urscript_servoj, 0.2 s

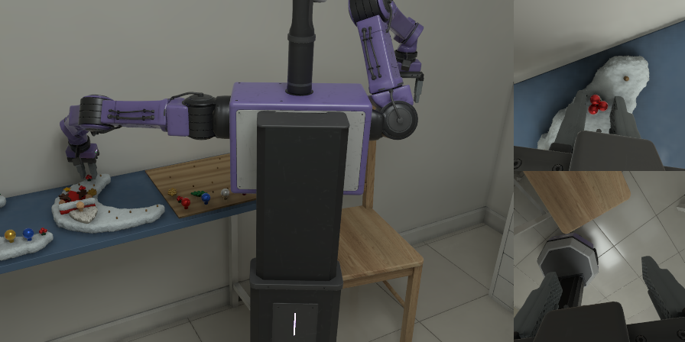R joints 160 -17 -29 108 48 -76 -14, 451 -348 344, 0 0 -100, 0 -100 0, 94. L joints 86 84 63 60 -49 -58 -19, 441 692 56, 27 -1 -96, -4 -100 0, 29. Torso joints 761. Base. Camera -1256 80 927, 89 2 -45, 2 -100 1
servoj([2.8005, -0.2914, -0.5005, 1.8825, 0.8296, -1.3243, -0.2509]) # right
rq_move(0) # right
servoj([1.5091, 1.4592, 1.0960, 1.0545, -0.8472, -1.0199, -0.3335]) # left
rq_move(175) # left
set_torso([0.761])
set_base([0.000, 0.000, 0.0000])

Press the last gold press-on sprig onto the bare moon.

servoj([2.8006, -0.2905, -0.5013, 1.8838, 0.8292, -1.3229, -0.2529]) # right
servoj([1.6214, 1.5844, 1.1346, 1.3074, -1.0618, -1.1372, -0.0612]) # left
set_base([0.000, 0.000, 0.0001])
